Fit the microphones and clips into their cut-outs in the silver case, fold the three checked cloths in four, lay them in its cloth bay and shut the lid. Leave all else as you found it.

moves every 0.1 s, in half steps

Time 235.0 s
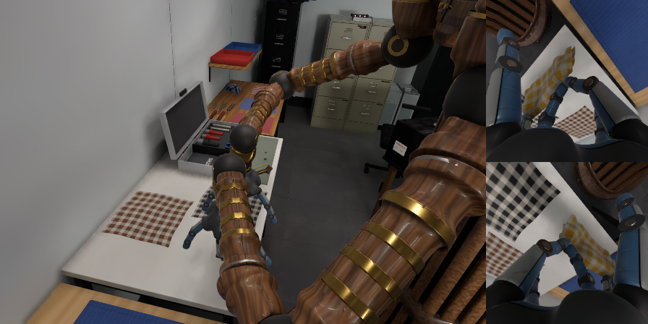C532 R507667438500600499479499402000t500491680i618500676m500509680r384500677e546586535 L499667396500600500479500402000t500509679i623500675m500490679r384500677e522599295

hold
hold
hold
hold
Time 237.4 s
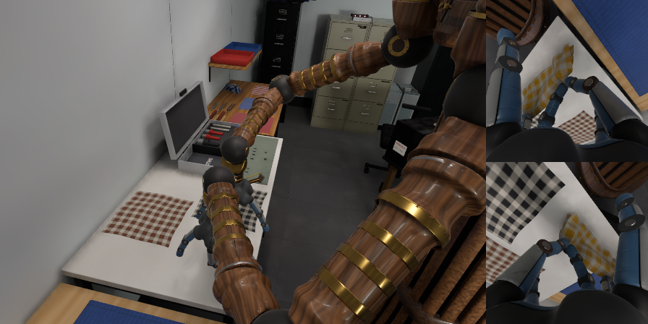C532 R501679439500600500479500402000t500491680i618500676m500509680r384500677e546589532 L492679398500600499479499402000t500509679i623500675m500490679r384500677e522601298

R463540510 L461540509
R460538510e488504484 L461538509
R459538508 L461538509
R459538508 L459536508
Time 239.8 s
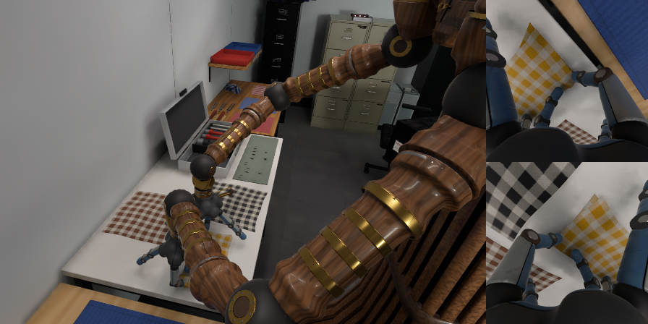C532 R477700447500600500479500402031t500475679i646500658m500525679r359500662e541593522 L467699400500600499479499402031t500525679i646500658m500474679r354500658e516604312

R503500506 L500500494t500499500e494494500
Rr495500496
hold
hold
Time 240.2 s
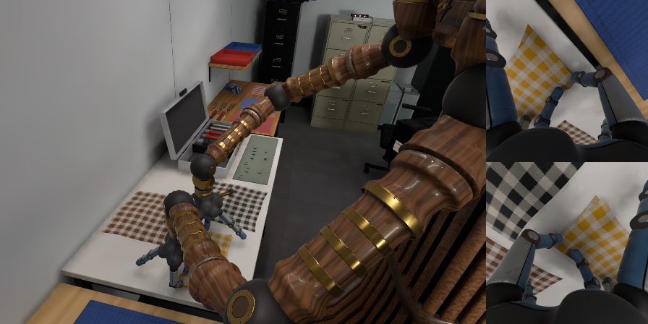C532 R477700447500600500479500402031t500475679i646500658m500525679r355500658e541593522 L467700400500600499479499402030t500525679i646500658m500475679r354500658e516603311

hold
R503492500 L503490500
R503484500 L503478497
R504474499 L502464490
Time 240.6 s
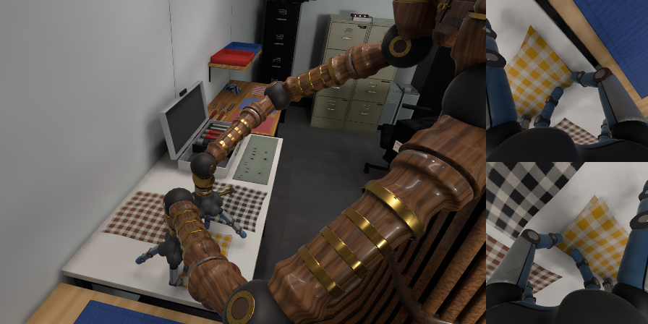C532 R477697447500600500479500402031t500475679i646500658m500525679r354500657e541593523 L467697399500600499479499402030t500525679i646500658m500475679r354500658e516602310

R504466496 L501454483
R506462483 L501448469
R510464469 L503446451
R510470458e478490479 L504450439
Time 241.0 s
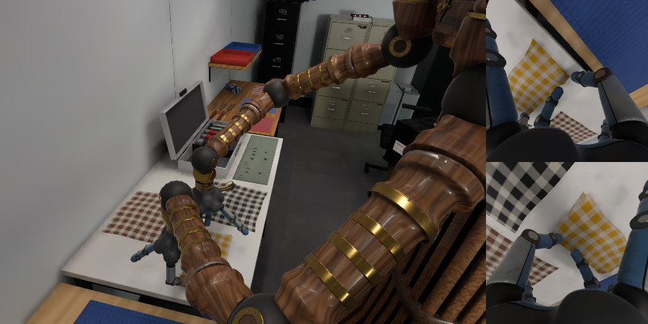C532 R479690443500600499479499402031t500475679i646500658m500525679r354500657e540591523 L467685391499600500479499402030t500525679i646500658m500475679r354500658e517598302

R510478452e475492474 L502454435
R510484449 L504454436
R512488451 L506452439e513470452
R513494450 L506450442e513466452
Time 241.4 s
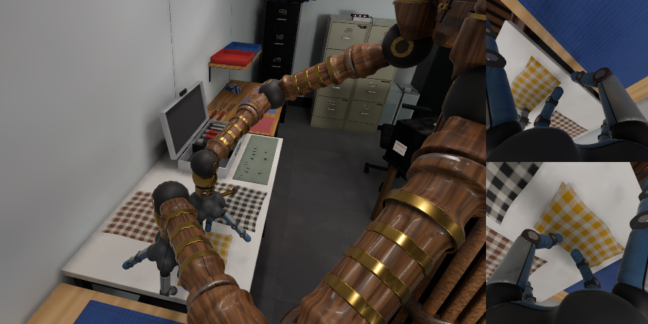C532 R480687431500600500479500402031t500475679i646500658m500525679r354500657e535590518 L468675377499600500479500402030t500525679i646500658m500475679r354500658e522593289

R514500451 L508450444
R513506458 L509456451
R511510468 L507462461
R508510479 L505472473
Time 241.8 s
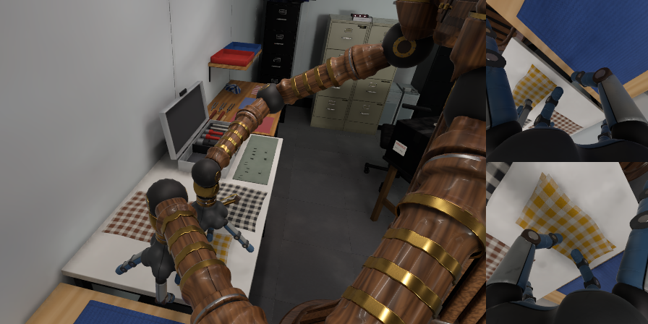C532 R483689422500600500479500402031t500475679i646500658m500525679r354500657e533592511 L469666366499600500479500402030t500525679i646500658m500475679r354500658e526587280

R505506487 L503482483
R503502494 L503490492
hold
hold
R504504502
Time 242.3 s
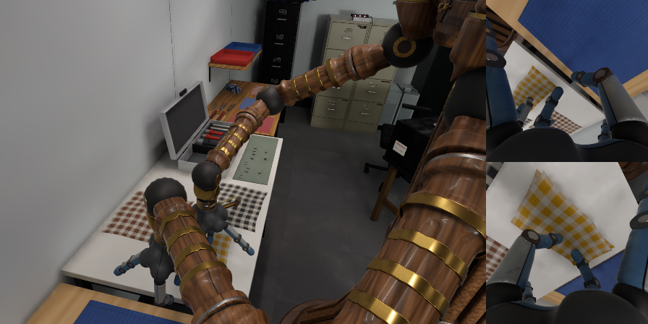C532 R483689421500600500479500402031t500475679i646500658m500525679r354500657e533593509 L469664364500600500479500402030t500525679i646500658m500475679r354500658e527586278

R504512502500498500500
R503522500500496500500
R504528499500496500500
R504532499500496500500
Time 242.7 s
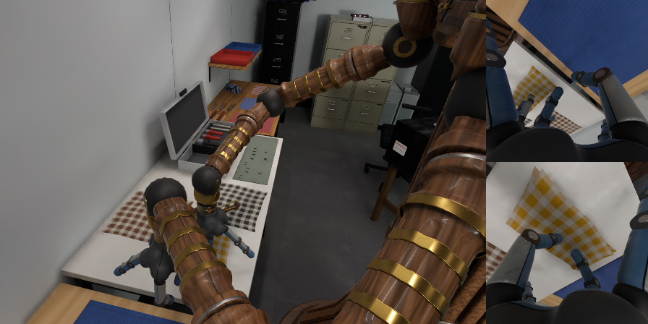C532 R483693421500600500481500402031t500475679i646500658m500525679r354500657e534595508 L469664364500600499479499402030t500525679i646500658m500475679r354500658e527586278

R504532499499496501500e499508487
R506524500500496503500
R504514502 L503498503
hold
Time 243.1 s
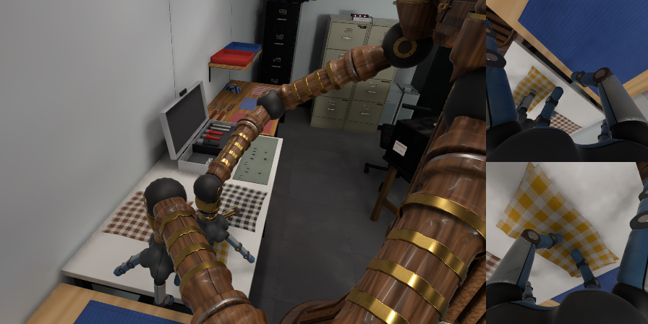C532 R484700420500600500484500401031t500475679i646500658m500525679r354500657e534596506 L469664364500600499479499402030t500525679i646500658m500475679r354500658e527586278

R501500501
hold
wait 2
R504502502
hold
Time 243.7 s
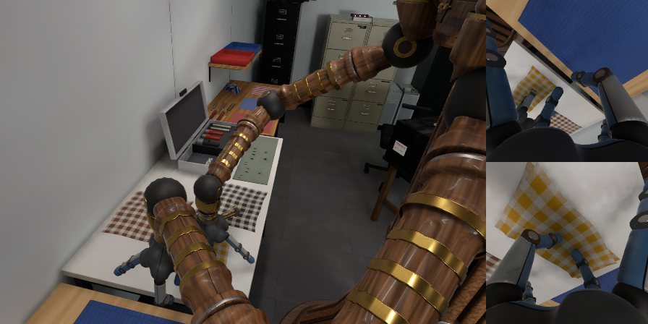C532 R484700420500600500484500401031t500475679i646500658m500525679r354500657e534596506 L469664364500600499479499402030t500525679i646500658m500475679r354500658e527586278

R501502501
R501504501t500502499m500497499r501500501
Rt500505498i496500503m500493497r505500504
Rt500505498i493500506m500492496r507500506
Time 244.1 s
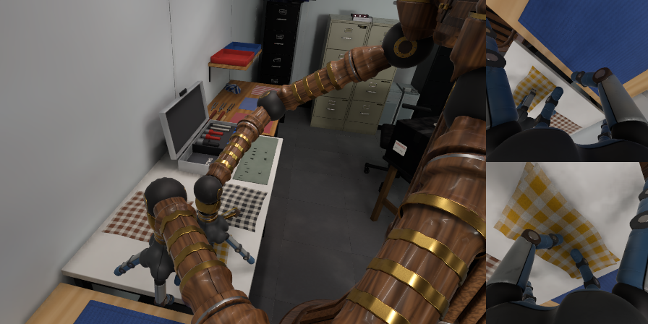C532 R484701420500600500484500401026t500477677i645500658m500523677r355500659e534597506 L469664364500600499479499402030t500525679i646500658m500475679r354500658e527586278

R501504501i492500506r508500506
Ri492500506m500497499r508500506
R503502500t500494503i506500495m500507504r494500495
Rt500492504
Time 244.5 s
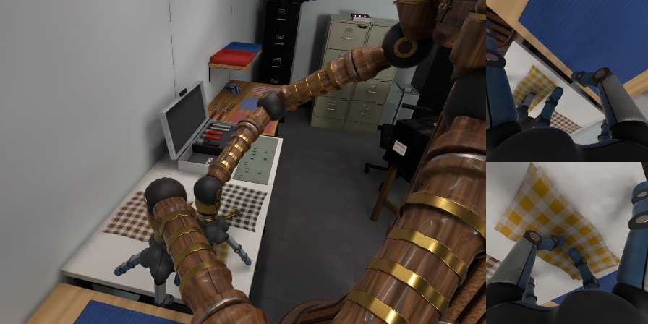C532 R483701420500600500484500401018t500481676i638500664m500518676r362500664e534597505 L469664364500600499479499402030t500525679i646500658m500475679r354500658e527586278

Rt500491505
Rm500506503
Rt500492504m500506503
Rt500491504m500507503
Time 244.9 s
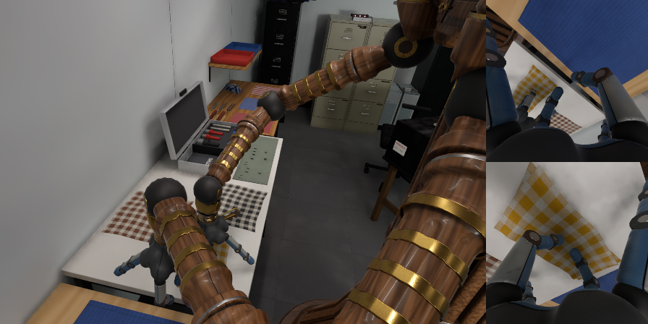C532 R483701420499600500484500401024t500478677i646500658m500522678r354500658e534597505 L469664364500600499479499402030t500525679i646500658m500475679r354500658e527586278

hold
Rt500490504m500508503
hold
Rt500497503m500502502
Rt500502501m500498501
Rt500503501m500497501
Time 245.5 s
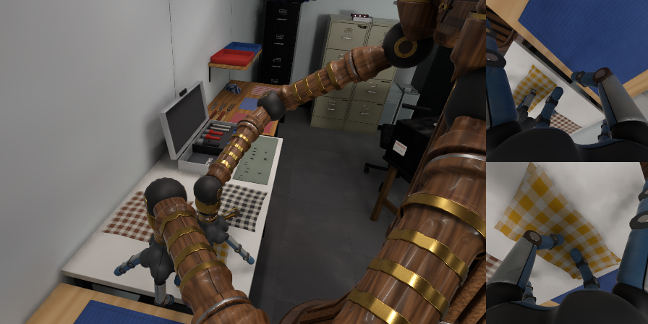C532 R483701420499600500484500401024t500478678i646500658m500522678r354500658e534596505 L469664364500600499479499402030t500525679i646500658m500475679r354500658e527586278

Rt500504501m500496501
Rt500504501m500496501
Rt500504501m500496501
Rt500504500m500495500
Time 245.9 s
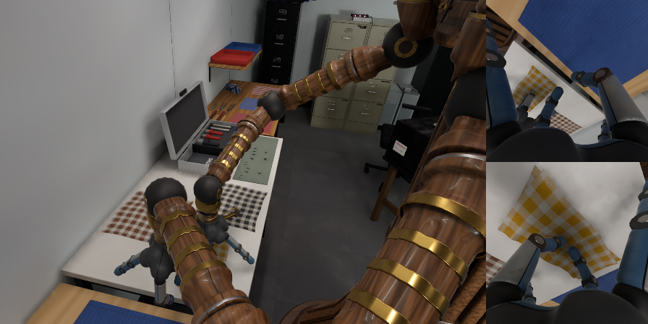C532 R483701420499600500484500401014t500484679i646500658m500517679r354500658e534596506 L469664364500600499479499402030t500525679i646500658m500475679r354500658e527586278

Rt500504500m500495500
Rt500504500m500496500
R504504502t500503501m500497501
Rt500499501m500496501
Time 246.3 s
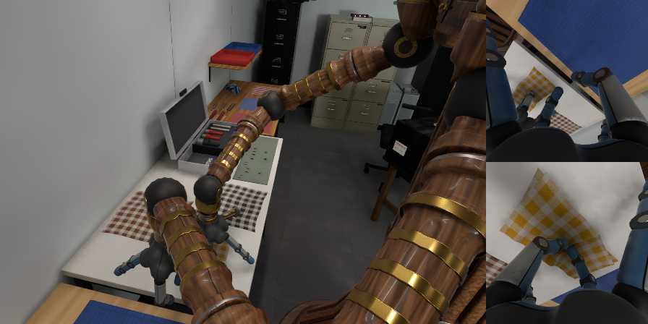C532 R483701420499600500484500401002t500490679i646500658m500511679r354500658e534596506 L469664364500600499479499402030t500525679i646500658m500475679r354500658e527586278

R503506503t500498500m500495500
Rt500505497i499500500m500493496r501500500
Rt500514493i496500503m499484489r505500504
Rt500521488i492500506m499475481r508500506
